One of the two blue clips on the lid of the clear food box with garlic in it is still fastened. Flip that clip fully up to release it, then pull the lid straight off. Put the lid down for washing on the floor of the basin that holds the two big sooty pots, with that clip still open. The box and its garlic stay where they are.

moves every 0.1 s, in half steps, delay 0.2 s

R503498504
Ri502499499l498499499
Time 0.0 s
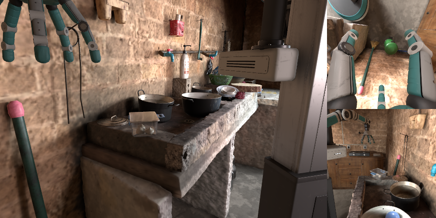C513 R448498342500600500403500477158t500410647i585472647m553573647r447573647l415472647e539427390

Ri510497495l490497495
Ri519494490l481494490
Ri518494489l482494489
Ri517495487l483495487
hold
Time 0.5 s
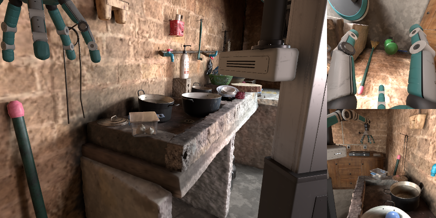C513 R448498342500600500403500477158t500410647i603466638m553573647r447573647l397466638e539428390

Ri509497492l491497492
hold
R505498504i504498496l496498496
R506504521504510500500t500504500m498497500r502497500
R508514544511526501500t500507500m496494500r504494500
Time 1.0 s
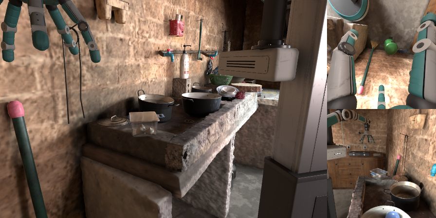C513 R448498342500600500403500477158t500410647i612464630m553573647r447573647l388464630e539428390

R510522563515538501500t500510500m494492500r506492500
R512524572517544502500t500510500m494492500r506492500
R512528577521548503500t500508500m494492500r506492500
R510528580522550504500t500506500m494492500r506492500
R511532583522550504500t500505500m494491500r506491500
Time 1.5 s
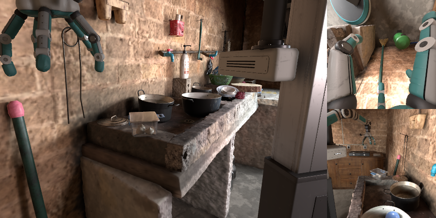C513 R450504358501599514401499511136t500424647i612463629m545561647r455561647l388463629e540422394

R512530586523548507500t500506500m494491500r506491500
R512532586523548507500t500507500m494491500r506491500
R512532586524548510500t500508500m493491500r507491500
R512534586525548512500t500508500m493491500r507491500
R512532586526548515500t500508500m493491500r507491500
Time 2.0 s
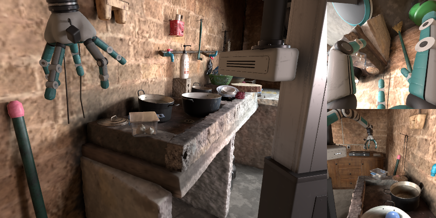C513 R453513381506594534416486553107t500434647i612463629m535548647r465548647l388463629e539422398

R513532588526546515500t500508500m493491500r507491500
R512534590525544517500t500508500m494491500r506491500
R513536593526544519500t500509500m497495500r503495500
R513536593528544520500t500509500m497496500r503496500
R513536593530542521500t500510500
